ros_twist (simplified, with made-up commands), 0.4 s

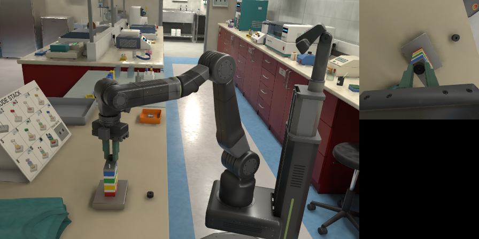R 481 320 145, 0 1 -100, -99 16 0, 22. Base. Camera 65 1204 664, 20 -91 -37, -97 -23 4

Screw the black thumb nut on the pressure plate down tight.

twist: {linear: {x: 0.000, y: -0.001, z: 0.000}, angular: {x: 0.00, y: 0.00, z: 0.00}}
gripper: {position: 0.038}
cmd_vel: {linear: {x: 0.000, y: 0.000}, angular: {z: 0.000}}
